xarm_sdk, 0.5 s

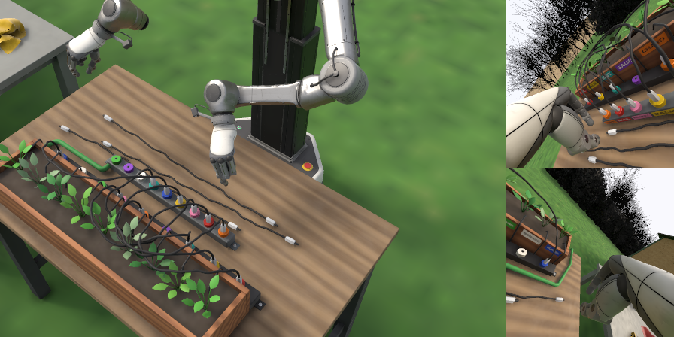R 611 -256 236, 5 -26 -96, 93 -35 14, 9, tips 16 33 134, 16 68 135, 7 47 80, -11 43 71. L 600 299 143, 6 31 -95, -84 -50 -22, 9, tips 16 -33 134, 17 -68 136, 7 -47 80, -11 -44 72. Base. Camera 1334 932 1340, -52 -38 -77, -61 79 2
right.set_servo_cartesian([610.6, -256.1, 236.4, 171.6, 13.1, 67.7])
right.set_gripper_position(71)
right.move_thumb(15.6, 32.7, 134.1)
right.move_index(16.4, 68.3, 135.2)
right.move_middle(7.0, 46.8, 79.8)
right.move_ring(-10.8, 43.4, 71.5)
left.set_servo_cartesian([600.5, 299.3, 143.1, -167.1, 13.3, -55.8])
left.set_gripper_position(73)
left.move_thumb(15.6, -32.6, 134.5)
left.move_index(16.5, -68.3, 135.9)
left.move_middle(6.9, -47.1, 80.5)
left.move_ring(-10.9, -43.5, 71.6)
base.move(0.0, 0.0, 0.0)

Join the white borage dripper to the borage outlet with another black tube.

right.set_servo_cartesian([592.8, -244.7, 171.8, 172.3, 33.3, 74.6])
right.set_gripper_position(73)
right.move_thumb(15.3, 32.7, 134.1)
right.move_index(15.9, 69.1, 134.9)
right.move_middle(6.9, 46.9, 79.3)
right.move_ring(-10.8, 43.4, 71.6)
left.set_servo_cartesian([588.0, 344.2, 113.4, -167.9, 33.7, -65.7])
left.set_gripper_position(71)
left.move_thumb(15.9, -32.5, 134.7)
left.move_index(16.7, -67.7, 135.3)
left.move_middle(6.6, -47.1, 79.8)
left.move_ring(-10.9, -43.3, 71.1)
base.move(0.0, 0.2, 0.0)
